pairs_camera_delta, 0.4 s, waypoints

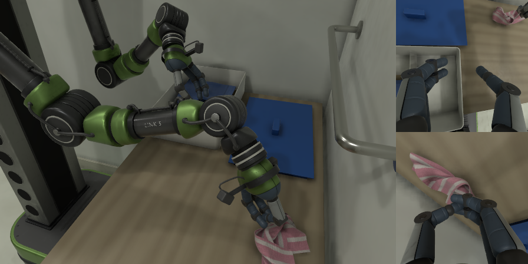R 135 177 598, 22 82 53, -55 -34 76, 0, tips 0 -4 134, 12 -10 136, -12 -11 136. L -4 -100 827, 46 87 19, -43 40 -81, 53, tips 0 35 146, 12 -34 147, -12 -34 147. Base. Camera 574, -1 -81 -58

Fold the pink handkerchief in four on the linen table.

R: position x=-15 y=+11 z=+14 rotation rx=-2.3 ry=-19.6 rz=-5.9 grip=+31 thumb thumb_x=+0 thumb_y=-24 thumb_z=+7 index index_x=+0 index_y=+31 index_z=+12 middle middle_x=+0 middle_y=+31 middle_z=+12 | L: position x=+0 y=+0 z=+0 grip=+1 thumb thumb_x=+0 thumb_y=+0 thumb_z=+0 index index_x=+0 index_y=-1 index_z=+0 middle middle_x=+0 middle_y=+0 middle_z=+0 | base forward=+0 left=+0 turn_left=+0.0
